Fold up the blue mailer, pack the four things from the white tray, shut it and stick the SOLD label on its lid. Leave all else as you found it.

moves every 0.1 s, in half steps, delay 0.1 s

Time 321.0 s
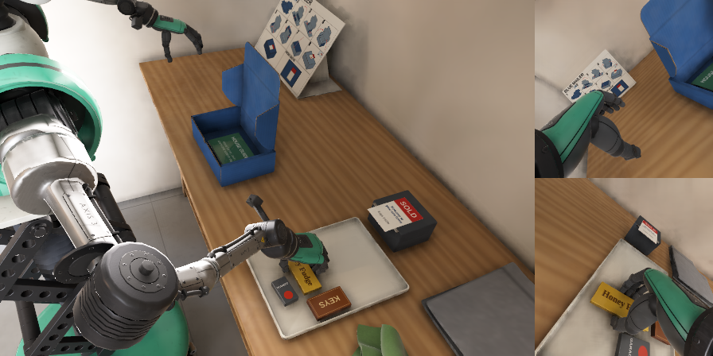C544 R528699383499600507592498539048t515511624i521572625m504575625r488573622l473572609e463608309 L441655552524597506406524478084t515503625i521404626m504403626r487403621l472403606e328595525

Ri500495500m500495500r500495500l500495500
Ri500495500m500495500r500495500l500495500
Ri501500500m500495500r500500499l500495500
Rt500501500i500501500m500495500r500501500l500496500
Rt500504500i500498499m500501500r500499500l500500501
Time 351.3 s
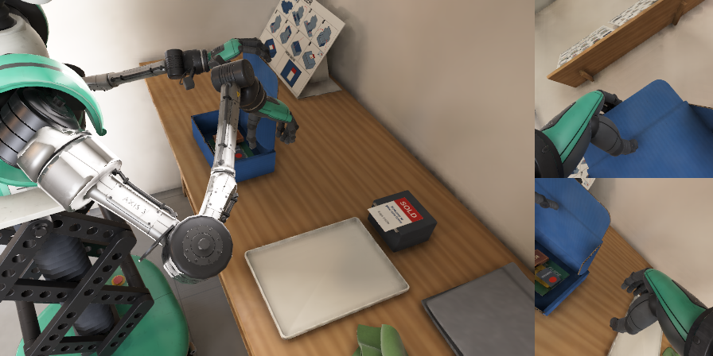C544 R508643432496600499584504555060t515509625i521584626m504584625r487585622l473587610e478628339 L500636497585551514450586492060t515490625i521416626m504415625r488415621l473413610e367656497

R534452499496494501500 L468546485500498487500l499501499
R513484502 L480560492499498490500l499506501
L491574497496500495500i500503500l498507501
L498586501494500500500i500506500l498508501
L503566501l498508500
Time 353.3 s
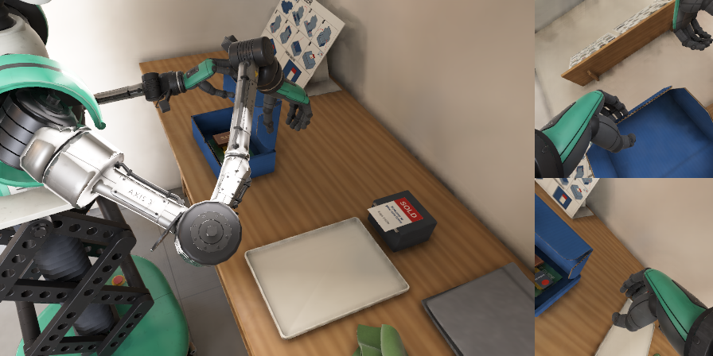C544 R514635432496600497581505558043t515518625i521576626m504575625r487574622l472576610e482623344 L484647495586549514452587492038t515478625i521428625m504422625r487427622l472424609e349662481

Rt500504500l500498500 L442446568495502529500t500497499i500503500m500506500
Rt500509499i500494499m500497500l500499500 L443458576496502531500t500493498i500507499m500509499e448356635
R497496524t502524493i500487496m500494498e510496524 L448474585496500533500t500499500i500502500m500501500e452340609
R493488568499500503500t500499500i500501500m501500500 L452492590494500534500i500501500m500502500
R492482595m500502500 L457502592494502534500m500504501
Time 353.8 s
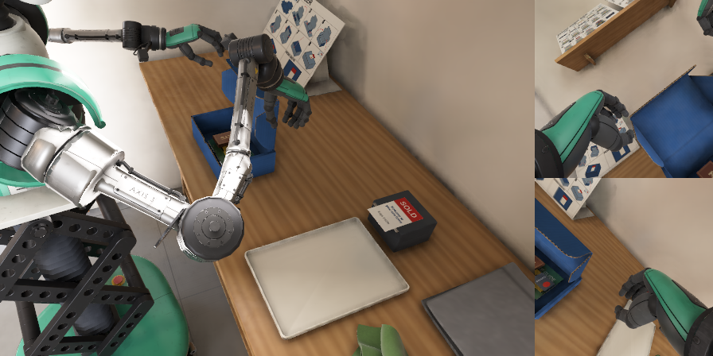C544 R513634436495600497581506558014t516536621i521563623m504568624r487572622l473573609e483623346 L468637515568572512429569488032t515474624i521431625m504424625r487430622l472428609e335630518

R490482602498500501500m500503501 L461506593494502534500m500505500
R488484599498500501500 L463504586496498533500m500505500
R486488597499500503500 L467504572496496533500
R480494597 L474506555492498534500
R475500601 L480508542491502537500
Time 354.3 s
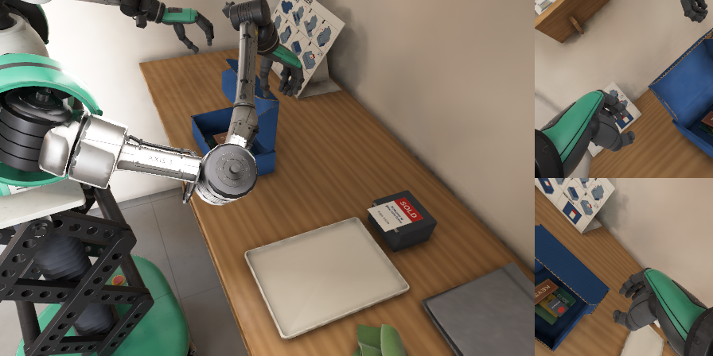C544 R510630463492600494581509558033t515523624i521571625m504571625r487572622l473573609e487620374 L457639538543590508411544484030t515476625i521431625m504430625r487430622l472428609e331601526

R471506604 L487510530494502534500
R470508605e481472582 L494506513497502518500
R472516594e484464566 L499500503500500506500
R481534563e486486540
R488552534e487512517
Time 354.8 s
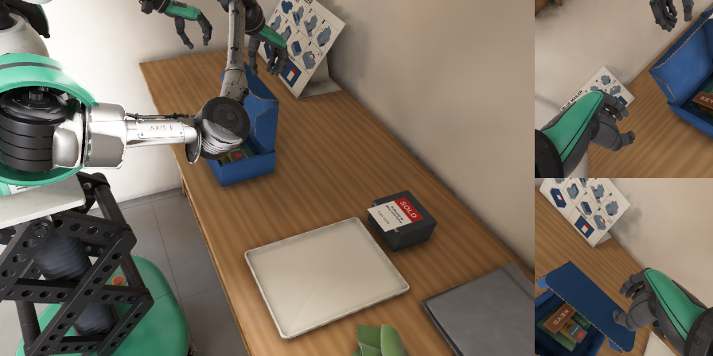C544 R503633490493600494581509558033t515523624i521571625m504571625r487572622l473573609e483613397 L454640543525597504405525484030t515475625i521431625m504430625r487430622l472428609e335605527

R491562511e491528499
R491556499
R484548490502500499500 L499502498
R474540485501500497500
R461532479504500494500
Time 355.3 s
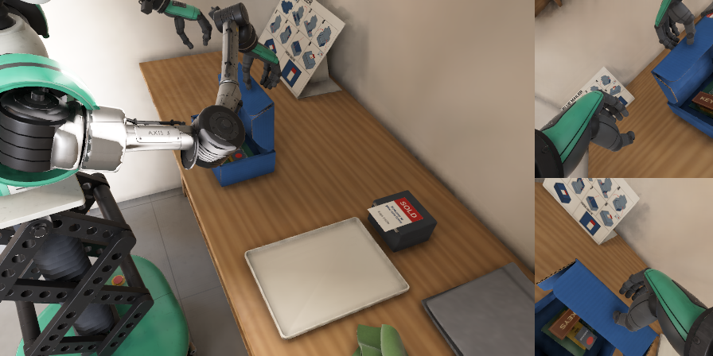C544 R499646491493600495581508558034t515522624i521571625m504571625r487572622l473573609e480618397 L454640543525597505405526484030t515475625i521431625m504430625r487430622l472428609e335605527

R456526475506500494500t500501500
R454524475506500492500
R456530475507500489500
R458534476508500487500
R459538478508500487500
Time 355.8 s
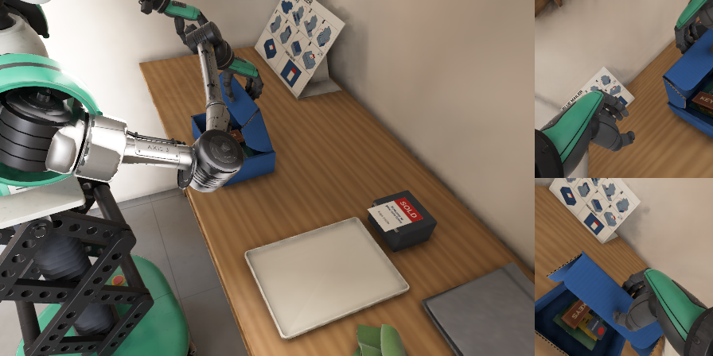C544 R487652486502600502581497558034t515522624i521572626m504571625r487572622l473573609e480627390 L454640543525597505405526484030t515475625i521431625m504430625r487430622l472428609e335604527

R461542477510500484500t500502500i501498499
R461548477511500484500t500501500i501498499
R461556477511500484500t501505500i500494500r500495500l500495500
R462562481513500481500t501513498i500489499m500494499r500498500
R472556484515500480500t501525494i499487498m500494499r500497499
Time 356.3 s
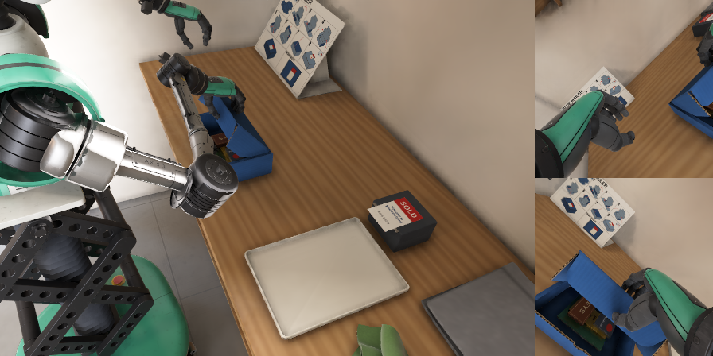C544 R478662481519597513579477556039t515519625i521574626m504572625r487569622l473571610e477635381 L454641543525597505405526484030t515475625i521431625m504430625r487430622l472428609e335605527

R473558484513500483500t501527492r500497499
R478558484510500486500t500516495i500493498r500498500
R479554486504500492500t500504499i500496499m500499500
R474544485494500506500t500497501i500498500
R472534484484500520500t500497500i500499500m500500501
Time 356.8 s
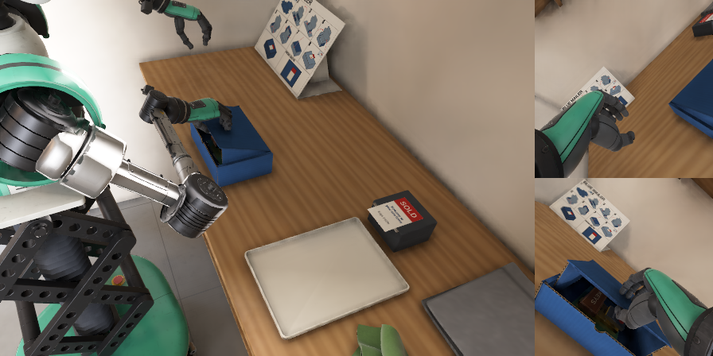C544 R471675478532592523575461553026t516530623i521571625m504571625r487567621l473569609e473642376 L454641543525597505405526484030t515475625i521431625m504430625r487430622l472428609e335604527

R479530488480500528500t500499500i500497500
R489530493478500530500t499503499i500497499e501498508
R496528495480500528500t499508499i500495500m501494499r500499500
R497530497482498523500t499513498i500493499m501492499
R497528497489498516500t499515498i500491499m501490499
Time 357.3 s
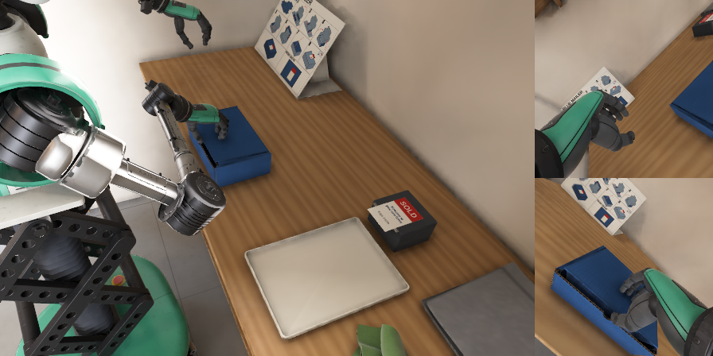C544 R467679476513599509581484557044t517518625i521576626m503579626r487566621l473569609e472643377 L454640542525597505405526484030t515475625i521431625m504430625r487430622l472428609e335604527

R496514495491498511500t499516497r500499500 L508506497499504503500
R508456497494500506500t499504499l500499500 L520522483501516508500
R521420493t498494501i500503501m500501500r500505500l500504500 L532536470501528515500
R542428469501502497500t499490502i500504501r500506500l500505500e530472475 L536540463501532516500
R555458450504504492500t499492502e529476448 L534536463501530515500
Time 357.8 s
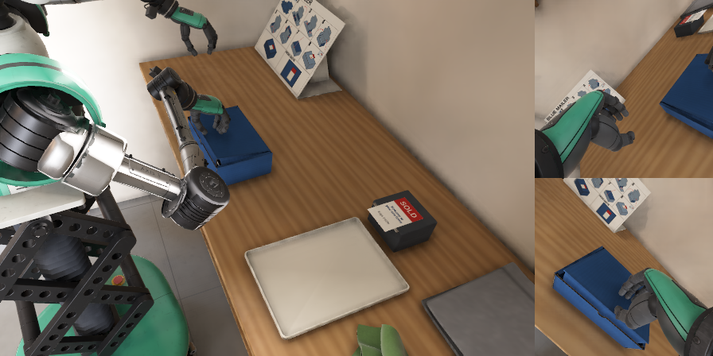C544 R469671475507600505581492558025t515528624i521568625m504569625r487568621l473570610e473641379 L458646538518598501402518498030t515475625i521431625m504430625r487430622l472428609e341611528

R537482465t500497500 L520520477501518508500
R511494488501500497500
hold
L497500503500500500500
hold
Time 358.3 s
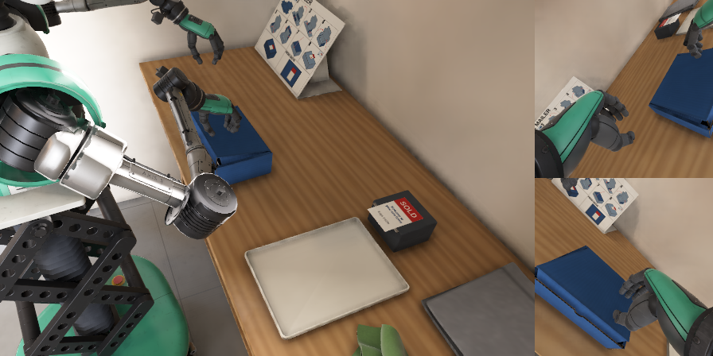C544 R475667469510599506582488556032t515523624i521570626m504570625r487571621l473573609e477638371 L461650534513599500401513509030t515475625i521431625m504430625r487430622l472428609e349616528

hold
R500500500 L499498498
R505500496 L501500496500502500500
R532498470504504494500 L513516483500512506500
R563494441508506487500 L530534469501526515500
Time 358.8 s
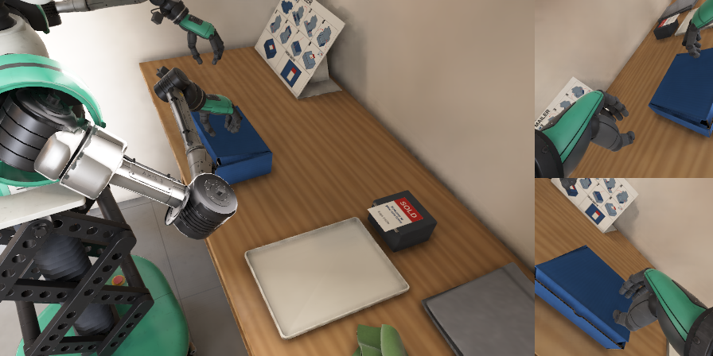C544 R477667468511599507582487556032t515523624i521570626m504570625r487571621l473573609e477638371 L462650534512599500401512511030t515475625i521431625m504430625r487430622l472428609e349616528

R579494425509506482500 L537540460502532518500
R580494425509506482500e507468401 L535538461503530516500
R577494426510506484500e503462402 L520522477503520509500
R575494427510504484500e494462405 L506506494
R575494427509506482500e489460411 L498500501
